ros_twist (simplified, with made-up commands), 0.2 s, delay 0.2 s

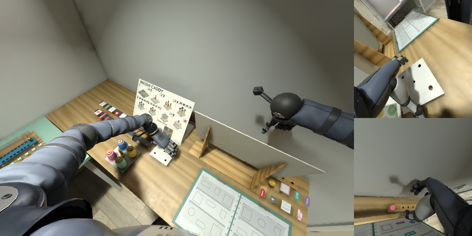R 545 -300 323, 0 0 -100, 64 -77 0, 53, tips 15 12 124, 24 81 126, 6 80 126, -10 40 66, -21 39 60. L 482 180 42, -1 0 -100, 38 92 -1, 96, tips 15 36 106, 21 -130 107, 4 -130 108, -12 -130 104, -31 -125 84. Base. Head 12 50. Camera 126 16 798, 63 13 -77, 21 -98 0

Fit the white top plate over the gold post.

right_twist: {linear: {x: 0.000, y: 0.000, z: 0.000}, angular: {x: 0.00, y: 0.00, z: 0.00}}
right_gripper: {position: 0.054}
right_thumb: {thumb_x: 0.000, thumb_y: 0.000, thumb_z: 0.000}
right_index: {index_x: 0.000, index_y: 0.000, index_z: 0.000}
right_middle: {middle_x: 0.000, middle_y: 0.000, middle_z: 0.000}
right_ring: {ring_x: 0.000, ring_y: 0.000, ring_z: 0.000}
right_little: {little_x: 0.000, little_y: 0.000, little_z: 0.000}
left_twist: {linear: {x: 0.003, y: 0.000, z: -0.013}, angular: {x: 0.00, y: 0.00, z: 0.00}}
left_gripper: {position: 0.096}
left_thumb: {thumb_x: 0.000, thumb_y: 0.000, thumb_z: 0.000}
left_index: {index_x: 0.000, index_y: 0.000, index_z: 0.000}
left_middle: {middle_x: 0.000, middle_y: 0.000, middle_z: 0.000}
left_ring: {ring_x: 0.000, ring_y: 0.000, ring_z: 0.000}
left_little: {little_x: 0.000, little_y: 0.000, little_z: 0.000}
cmd_vel: {linear: {x: 0.000, y: 0.000}, angular: {z: 0.00}}
head: {pan: 0.00, tilt: 0.00}
